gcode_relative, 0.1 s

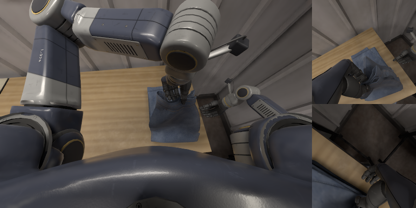R 328 -292 913, -8 84 -54, 5 -54 -84, 47, tips 15 16 124, 21 78 126, 4 78 126, -12 78 122, -27 80 109. L 262 -93 1195, -37 -22 -90, -90 -14 41, 4, tips 15 -34 126, 21 -52 126, 4 -53 127, -13 -48 122, -28 -49 110. Base. Head 0 66. Camera 93 -2 1523, 41 0 -91, 0 -100 0

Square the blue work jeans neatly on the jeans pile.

T1 G91 G1 X0.0 Y0.0 Z0.0 A0.0 B0.0 C0.0 S47.4
T2 G91 G1 X0.0 Y0.0 Z0.0 A0.0 B0.0 C0.0 S0.0
